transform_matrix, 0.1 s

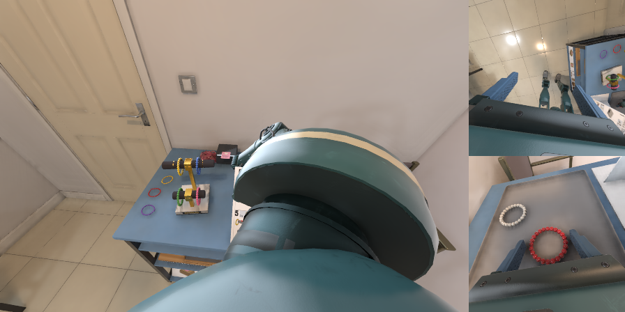R 199 -652 19, -69 -43 -58, -53 85 0, 88. L 527 218 500, 0 0 -100, 0 -100 0, 110. Base. Head -59 40. Camera 73 -73 644, 39 -66 -64, -86 -51 0
right matrix: -0.491 -0.530 -0.692 0.199 -0.306 0.848 -0.432 -0.652 0.816 0.000 -0.578 0.019; gripper: 0.088
left matrix: 1.000 0.001 0.000 0.527 0.001 -1.000 0.000 0.218 0.000 0.000 -1.000 0.500; gripper: 0.110
base: 0.000 0.000 0.000
head: -1.034 0.691

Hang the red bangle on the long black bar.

right matrix: -0.491 -0.530 -0.692 0.199 -0.306 0.848 -0.432 -0.652 0.816 0.000 -0.578 0.018; gripper: 0.068
head: -1.031 0.691
